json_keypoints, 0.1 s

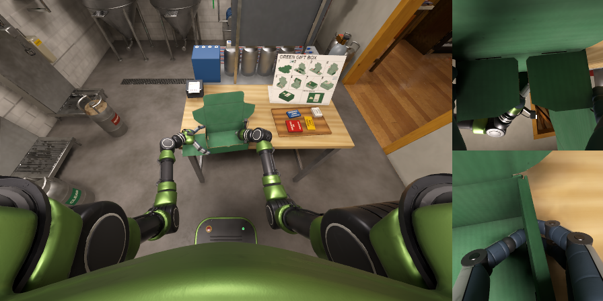R 666 -112 23, 68 -4 -73, 2 -100 7, 3, tips 0 -9 143, 12 11 147, -12 12 146. L 602 105 42, 18 -87 -46, 98 11 17, 126, tips 0 89 137, 12 -89 138, -12 -90 136. Base. Camera 99 0 782, 50 0 -87, -1 -100 0
{"right": {"points": [584.5, -107.3, 110.1, 666.2, -100.9, 21.7, 666.6, -124.0, 23.4], "thumb": [0.0, -8.6, 143.0], "index": [11.5, 11.2, 146.6], "middle": [-11.5, 12.2, 145.7]}, "left": {"points": [580.3, 208.8, 97.5, 673.1, 112.4, 54.5, 530.0, 96.8, 29.2], "thumb": [0.0, 88.6, 137.0], "index": [11.5, -88.7, 137.6], "middle": [-11.5, -89.8, 136.4]}, "base": [0.0, 0.0, 0.000]}

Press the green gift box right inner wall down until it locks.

{"right": {"points": [584.5, -105.5, 110.3, 666.2, -102.0, 21.9, 666.1, -121.9, 23.3], "thumb": [0.0, 10.2, 133.2], "index": [11.5, -4.7, 139.7], "middle": [-11.5, -6.7, 136.0]}, "left": {"points": [595.5, 211.2, 96.6, 683.5, 110.5, 53.6, 539.8, 101.8, 28.5], "thumb": [0.0, 83.3, 139.6], "index": [11.5, -83.1, 140.8], "middle": [-11.5, -84.7, 139.3]}}
